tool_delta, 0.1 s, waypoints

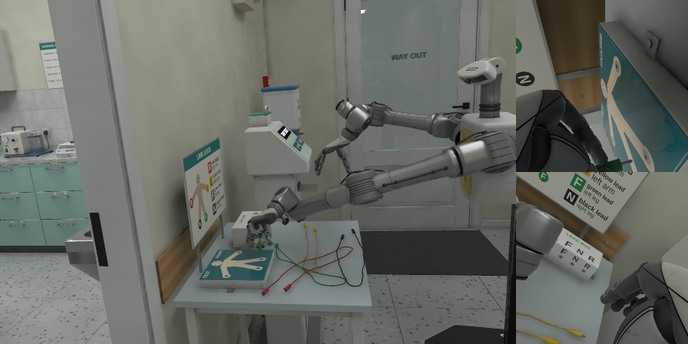R 275 395 1589, 0 100 0, -95 0 30, 104, tips 9 -10 133, 25 112 135, 7 113 135, -11 113 131. L -40 573 1304, 0 49 -87, 100 0 0, 0, tips 18 -40 122, 19 -60 123, 7 -48 67, -11 -46 60. Base. Camera 652, -2 23 97, 100 8 0

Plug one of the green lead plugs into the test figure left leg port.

R500500500 L501500500500500500500t502477489i505521487m500500500r500501501
